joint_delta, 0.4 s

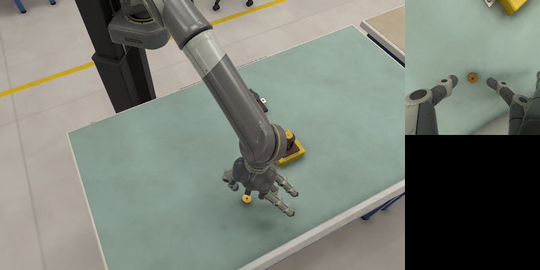R joints 52 61 16 58 -36 75 -55, 575 -497 56, -1 2 -100, 100 -5 -1, 59, tips 0 -43 176, 30 124 157, 0 40 178, -30 125 156. Torso joints 817. Base. Camera 573 -876 912, -18 51 -84, 95 30 -3

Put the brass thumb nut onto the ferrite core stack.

R501512499489499489490501t500500500m500501500r500501499 B500500500
